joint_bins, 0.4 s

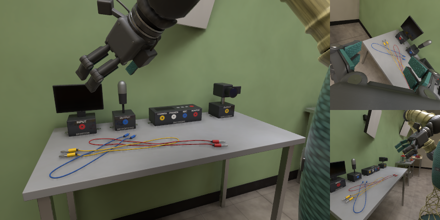R joints 143 7 70 123 80 76 104, 583 163 336, 80 -4 -60, 11 -97 21, 112. Torso joints 547. Base. Camera 209 443 372, 58 -77 -26, -80 -60 0

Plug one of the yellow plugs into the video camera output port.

127 127 124 123 116 114 114 255 128 128 128 128
